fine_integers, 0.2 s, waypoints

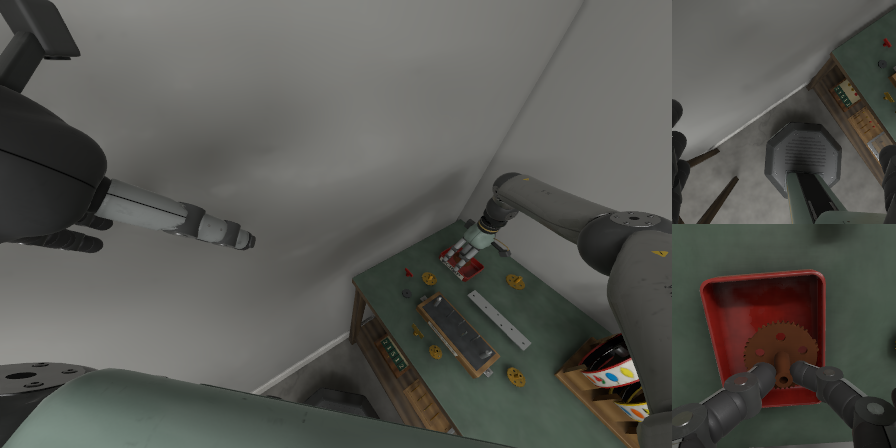R 659 -379 81, 0 1 -100, -63 78 1, 8, tips 0 -14 145, 23 83 142, 0 11 147, -23 82 143. L 244 195 593, 42 0 -91, 1 -100 0, 126, tips 0 76 145, 23 -74 147, 0 -74 147, -23 -74 147. Base. Camera 133 12 752, 66 10 -74, 15 -99 0
65939,-37946,8130,-10496,29581,115,754,0,-1405,14493,2303,8276,14242,0,1119,14688,-2303,8192,14273,24377,19473,59339,-30651,-73,-6761,12610,0,7572,14487,2303,-7407,14654,0,-7407,14654,-2303,-7407,14654,0,0,0

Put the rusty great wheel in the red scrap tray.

65981,-37965,8069,-10484,29578,46,0,0,-844,14294,2303,8262,14247,0,243,14360,-2303,8239,14266,24367,19452,59345,-30657,-70,-6748,12610,0,7572,14487,2303,-7407,14654,0,-7407,14654,-2303,-7407,14654,6,-18,3
